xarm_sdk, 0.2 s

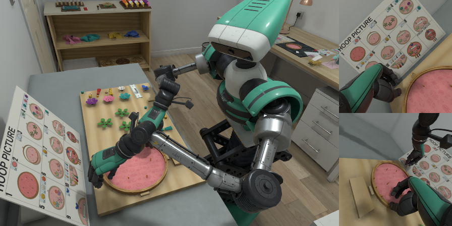R 474 114 876, 6 6 -100, 72 69 9, 14, tips 15 32 125, 23 61 125, 6 61 125, -10 40 66, -21 40 59. L 645 258 901, 8 0 -100, -100 4 -8, 12, tips 15 -33 125, 21 -60 125, 4 -60 126, -12 -61 122, -28 -63 109. Base. Camera 583 724 1504, -21 -76 -61, -97 22 6
right.set_servo_cartesian([473.5, 114.1, 875.6, 175.0, 0.0, 133.5])
right.set_gripper_position(126)
right.move_thumb(14.6, 31.9, 124.7)
right.move_index(23.4, 60.9, 125.5)
right.move_middle(6.2, 61.4, 125.4)
right.move_ring(-10.2, 40.1, 65.7)
right.move_little(-21.2, 39.5, 59.2)
left.set_servo_cartesian([645.4, 257.6, 901.3, -175.4, 0.0, -92.4])
left.set_gripper_position(106)
left.move_thumb(14.8, -33.2, 124.8)
left.move_index(21.0, -60.1, 125.3)
left.move_middle(4.1, -60.3, 125.6)
left.move_ring(-12.5, -61.1, 121.8)
left.move_little(-27.5, -63.0, 109.3)
base.move(0.0, 0.0, 0.0)

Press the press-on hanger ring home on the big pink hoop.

right.set_servo_cartesian([473.9, 113.2, 874.1, 175.0, 0.0, 133.4])
right.set_gripper_position(124)
right.move_thumb(14.6, 32.0, 124.7)
right.move_index(22.6, 61.2, 125.6)
right.move_middle(6.3, 61.4, 125.3)
right.move_ring(-10.2, 40.0, 65.9)
right.move_little(-21.4, 39.5, 58.3)
left.set_servo_cartesian([644.6, 257.7, 892.8, -175.4, 0.0, -92.4])
left.set_gripper_position(109)
left.move_thumb(14.9, -32.9, 124.9)
left.move_index(21.0, -60.1, 125.6)
left.move_middle(4.1, -60.5, 125.7)
left.move_ring(-12.5, -60.8, 121.8)
left.move_little(-27.3, -63.4, 109.3)
base.move(0.0, 0.2, 0.0)
